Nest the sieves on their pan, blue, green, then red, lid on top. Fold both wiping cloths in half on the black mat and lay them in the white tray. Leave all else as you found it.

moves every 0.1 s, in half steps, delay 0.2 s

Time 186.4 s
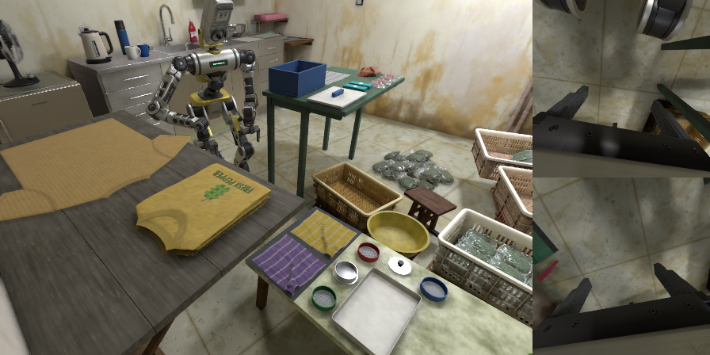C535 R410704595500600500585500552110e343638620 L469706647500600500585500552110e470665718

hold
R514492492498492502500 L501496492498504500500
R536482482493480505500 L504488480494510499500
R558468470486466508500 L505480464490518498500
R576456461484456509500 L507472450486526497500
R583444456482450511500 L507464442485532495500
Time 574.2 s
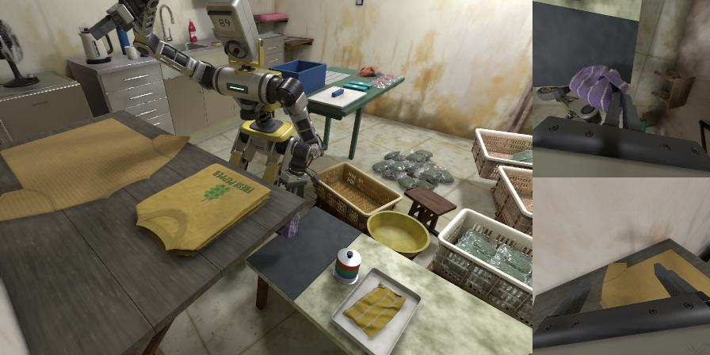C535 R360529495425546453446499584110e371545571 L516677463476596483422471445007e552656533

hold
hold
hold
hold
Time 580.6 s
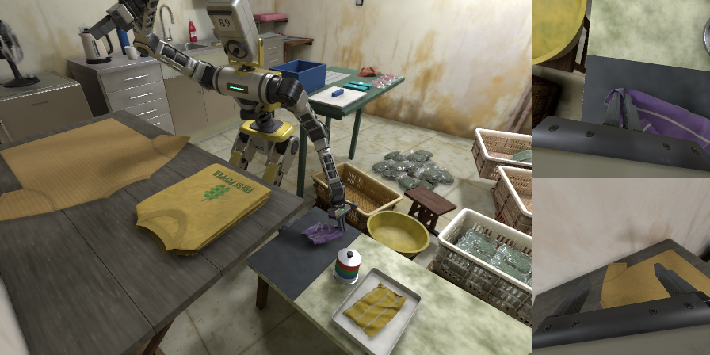C535 R360529494425546453446499584110e371545571 L588748494521594473421500438007e558646557

hold
hold
hold
hold
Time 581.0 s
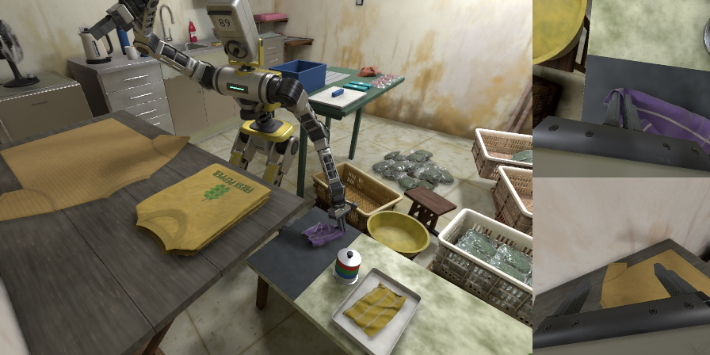C535 R360529494425546453446499584110e371545571 L588748494521594473421500438007e558646557

L500500500500500500515
hold
hold
hold
L504500501500500500506
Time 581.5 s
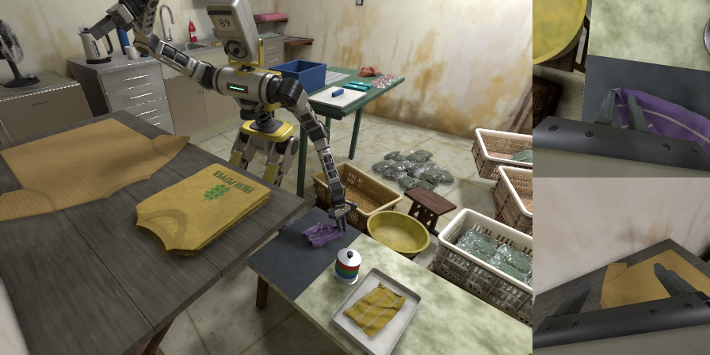C535 R360529494425546453446499584110e371545571 L588748494521594473422500438022e558646557

L520498504
L535492509500500500510e538478493
L533470508
L515452507502498502505
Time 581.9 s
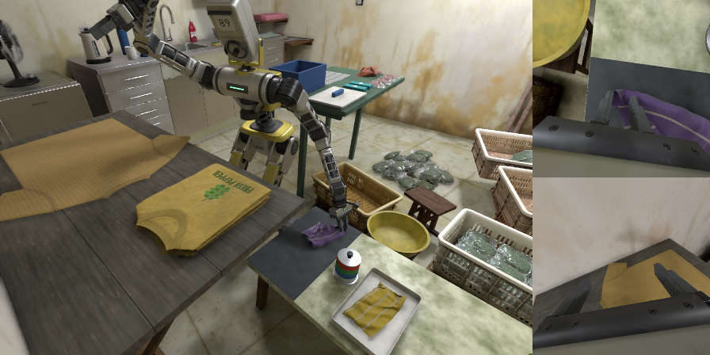C535 R360529494425546453446499584110e371545571 L590748495521594473422500438028e559645557

L466452506505494505500
L424462506507490507503
L399472508509486508500e446516537
L391480506510484510503e440522530
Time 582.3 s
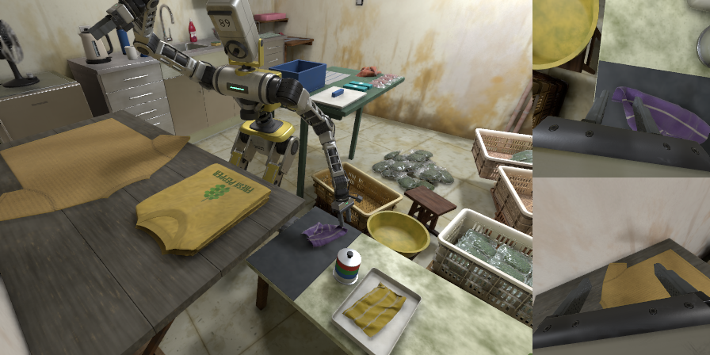C535 R360529494425546453446499584110e371545571 L588739496520595476423499436046e564639561

L389484506510486510500e441522520
L389484506510486510503e444520516
L387482508510486512500e449520511
L391484506510486512500e462516505
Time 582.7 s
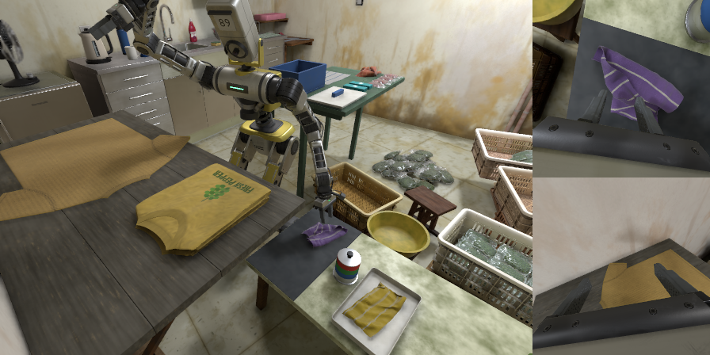C535 R360529494425546453446499584110e371545571 L565734498515598485431500428052e553642568

L408486505509488508500e486508497
L430490503507490505503e497504495
L459496503503494505500
L482502501501496504500
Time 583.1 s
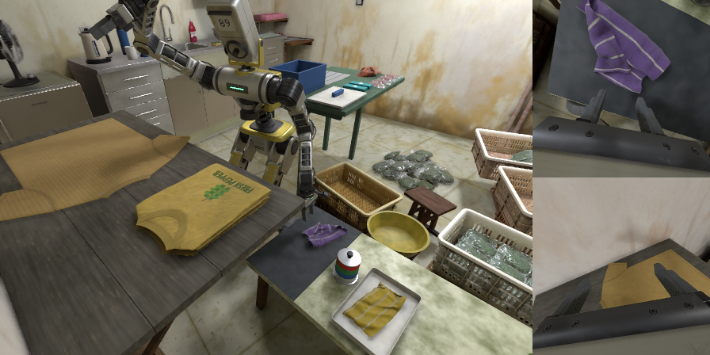C535 R360529494425546453446499584110e371545571 L544730499510599493439500421055e545646569

L494502501502498502500
hold
hold
L514510492500508500500
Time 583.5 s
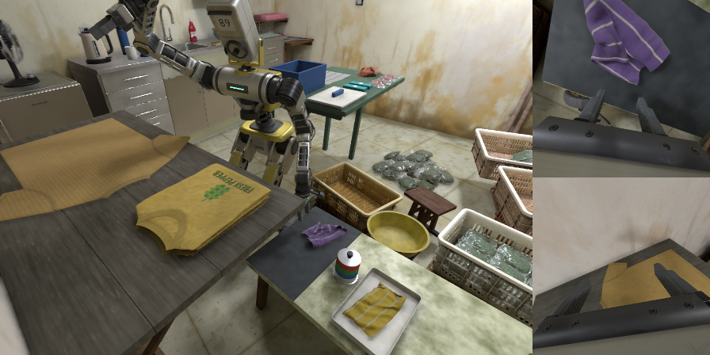C535 R360529494425546453446499584110e371545571 L540730500508600494441500419055e544646568

L527522485500518500500
L539534477500526500500
L546542472500530500496
L548546470500530500500e539506452
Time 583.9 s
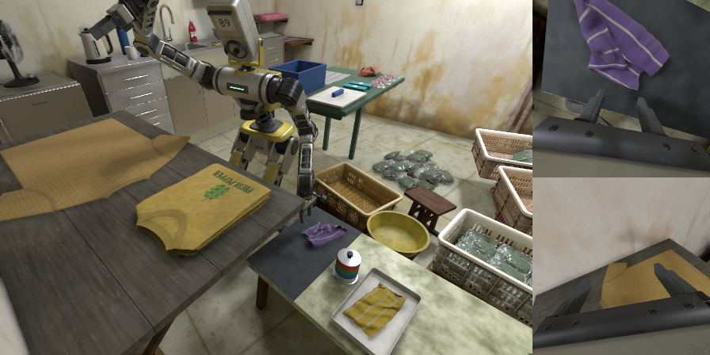C535 R360529494425546453446499584110e371545571 L543733498507600494434500425055e547647566

L544546473500528500484e531506455
L526544482500518500500e515508464
L511542494e498510475
L502534500e491512484
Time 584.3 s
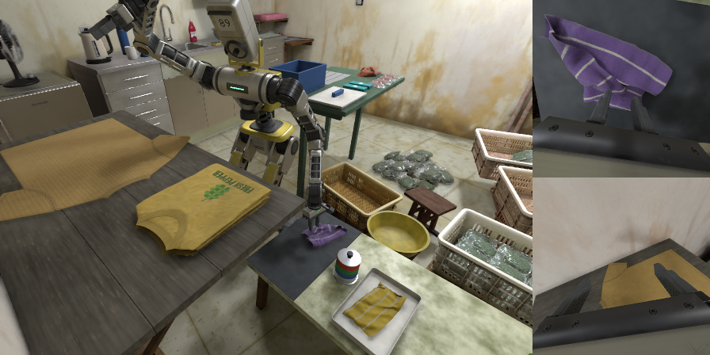C535 R360529494425546453446499584110e371545571 L552742492506600493421500439035e555648556

L500526500
hold
L500504500500502500492
L498500500
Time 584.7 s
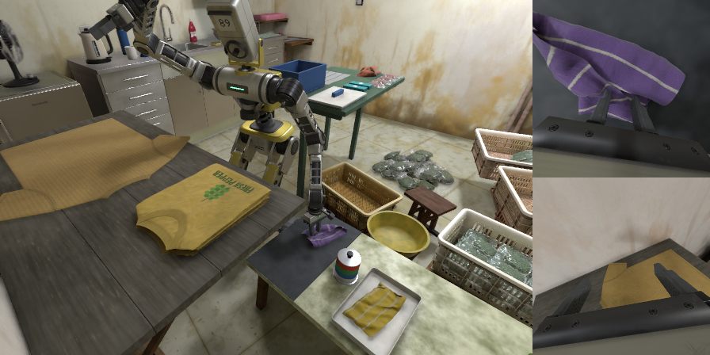C535 R360529495425546453446499584110e371545571 L554750491506600493419500442035e555650551

L494502497500500500492
L493500495
L493500495500500500493
L493500495
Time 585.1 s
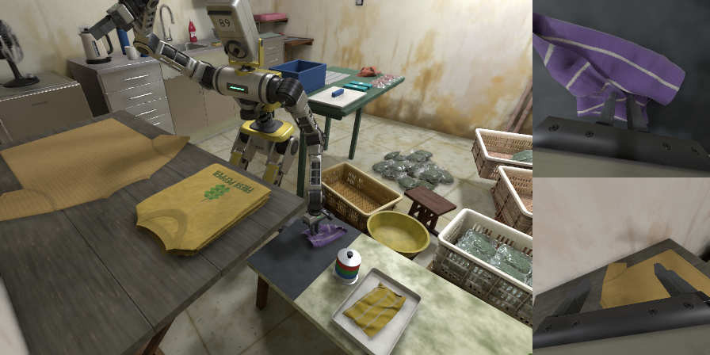C535 R360529495425546453446499584110e371545571 L553751491506600492418500442019e554650551

L492502497500500500494
L492502497500500500494
L492500497500500500495
hold
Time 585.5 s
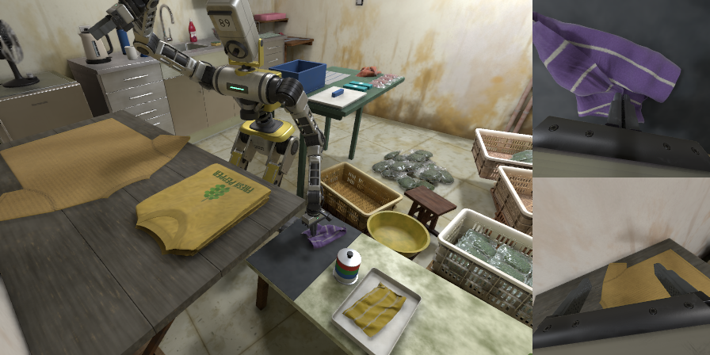C535 R360529495425546453446499584110e371545571 L551751490506600492418500442002e554651550

hold
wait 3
L504486503500496500500
L507470507500492502500
L509464516502488502500
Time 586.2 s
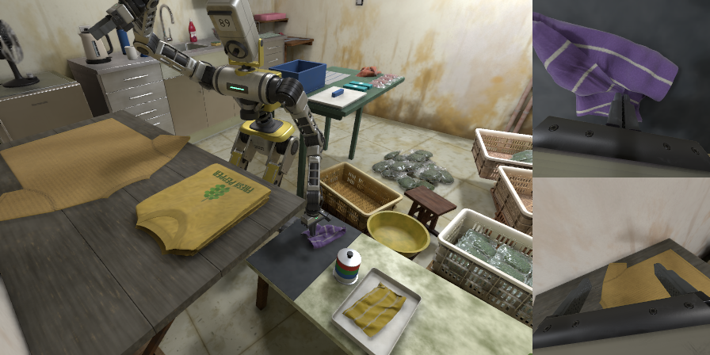C535 R360529494425546453446499584110e371545571 L551751489506600492418500442001e553651550

L510464524502484502500
L511466528504480503500e495486536
L511470530504480503500
L511478527504482503500
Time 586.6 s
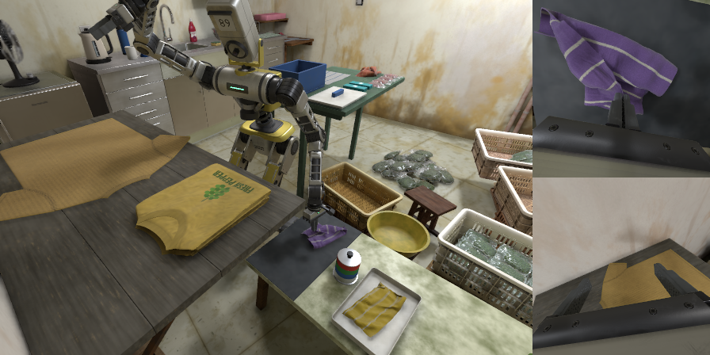C535 R360529494425546453446499584110e371545571 L552744492505600493423500437001e555648556

L509484518504486503500
L502492509
L501498504
hold
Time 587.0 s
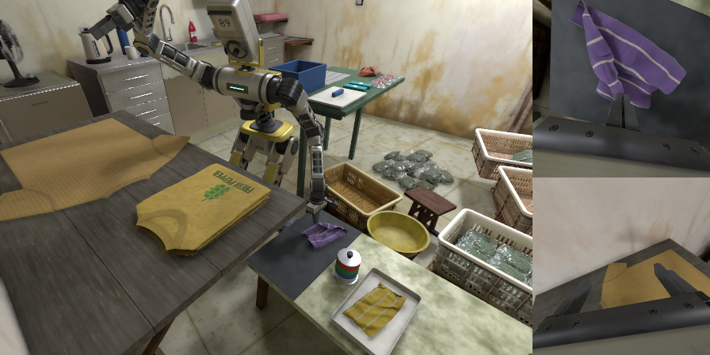C535 R360529495425546453446499584110e371545571 L555738498504600497433500426001e555645561

L500500500
L500500500500498500500
L502500502500496500500
L506498513502490502500
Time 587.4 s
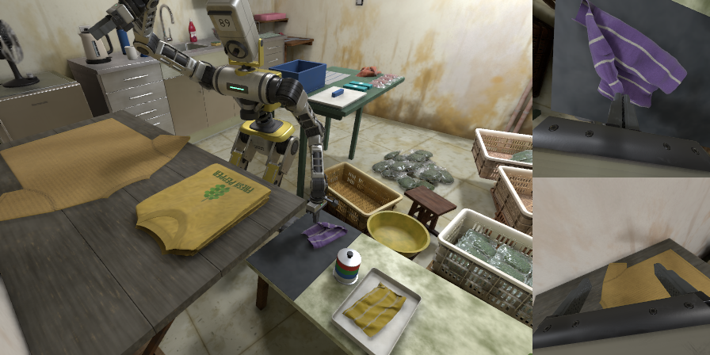C535 R360529494425546453446499584110e371545571 L555738498504600497433500425001e555645562

L512498525502482502500
L517496538501476504500
L520498544503470505500
L521502551503466505500e482490531
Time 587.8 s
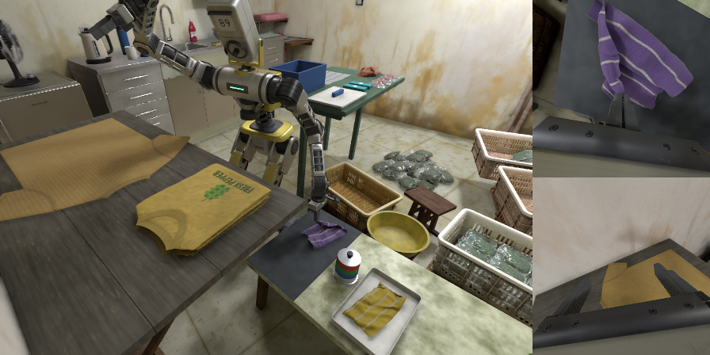C535 R360529494425546453446499584110e371545571 L556738501503600498439500421001e554644564

L519508552502466502500e474492532
L518512554500466500500
L518516554500466500500
L517522552500470500500
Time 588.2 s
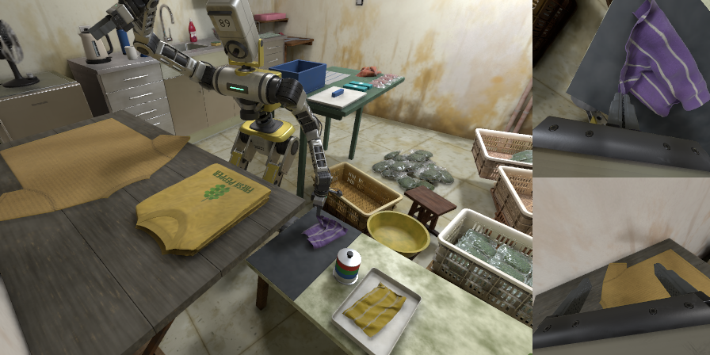C535 R360529494425546453446499584110e371545571 L561738513500600500462500407001e551642570

L513526549500476500500
L510530543500480500500
L509532538500482500500
L508530532500486500500
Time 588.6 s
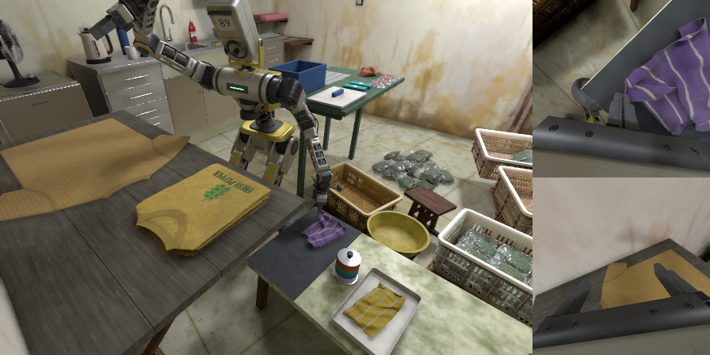C535 R360529494425546453446499584110e371545571 L564743524500600500483500402001e547640575

L507526526500490500500
L503514515
hold
hold
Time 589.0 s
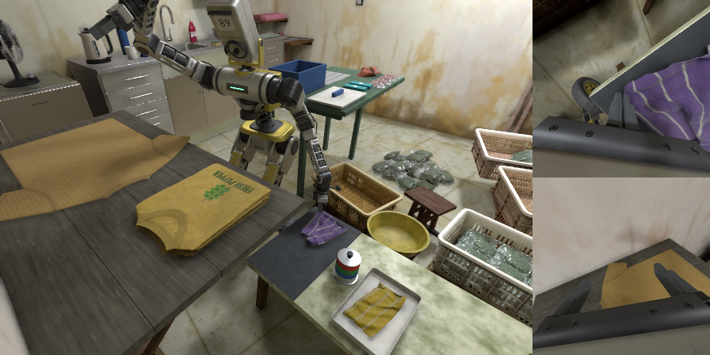C535 R360529494425546453446499584110e371545571 L566749531499600500492500400001e545641575

hold
L500500500500498500514
hold
hold
hold
